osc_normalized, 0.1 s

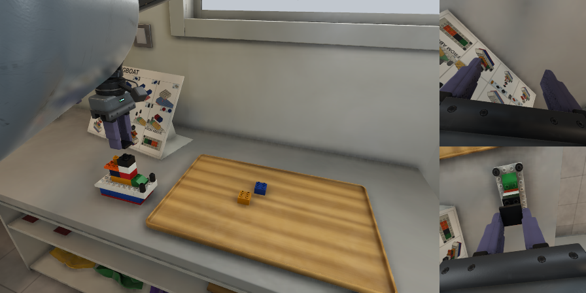R 406 -14 171, 0 -1 -100, -91 41 0, 31. L 632 114 209, 0 0 -100, 0 100 0, 94. Base. Camera -158 -197 451, 87 -10 -47, -11 -99 2

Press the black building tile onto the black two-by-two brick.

[-0.002, 0.003, -0.004, 0.000, 0.000, 0.000, 0.63, 0.000, 0.000, 0.000, 0.000, 0.000, 0.000, -1.00, 0.000, 0.000, 0.000]
